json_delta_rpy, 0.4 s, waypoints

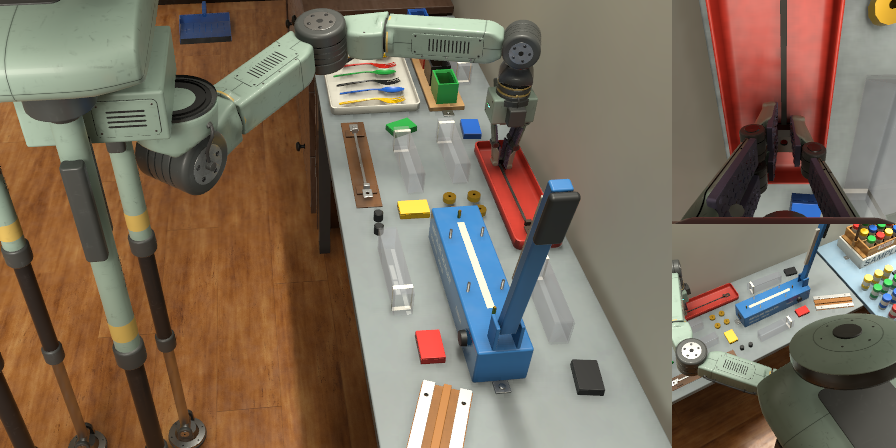R 829 171 30, 0 0 -100, -100 1 0, 11. Base. Camera 354 -1019 921, 9 75 -66, 99 -11 1

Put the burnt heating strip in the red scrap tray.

{"arm": {"position": {"x": -0.2, "y": 0.0, "z": -4.4}, "grip": 0.18}, "base": {"forward": 0.0, "left": 0.1, "turn_left": 0.0}}
